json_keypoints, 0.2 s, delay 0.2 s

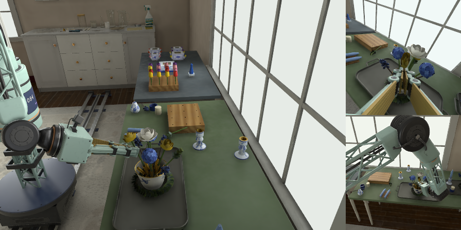R 734 -577 163, 80 37 -48, 48 -86 15, 1. Base. Camera 849 -1296 689, 4 88 -48, 100 -6 -3
{"arm": {"points": [638.0, -620.4, 220.1, 728.8, -567.4, 161.4, 739.1, -585.7, 164.6]}, "base": [0.0, 0.0, 0.000]}

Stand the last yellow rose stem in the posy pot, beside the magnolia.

{"arm": {"points": [641.0, -619.3, 211.5, 732.1, -567.1, 152.7, 741.8, -584.3, 155.8]}, "base": [0.0, -0.2, 0.000]}
